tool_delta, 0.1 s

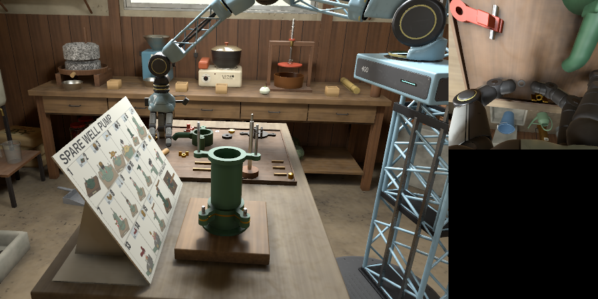R -229 500 1375, 0 100 0, 5 0 -100, 26, tips 0 -26 158, 30 124 157, 0 24 160, -30 124 157. Base. Camera 1392, 1 37 93, 100 -2 0

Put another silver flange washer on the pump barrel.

R500500502500500500499t500500500i500500500m500500500r500500500 B500500500
